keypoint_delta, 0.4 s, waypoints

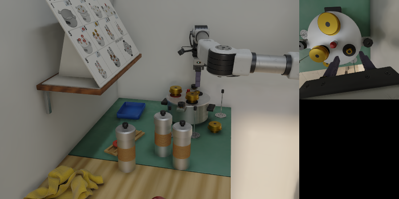R 218 466 1338, 0 100 1, 17 -1 99, 60. Base. Camera 633, 0 38 92, 100 1 0

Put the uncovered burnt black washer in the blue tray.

R500551500499500501499500501
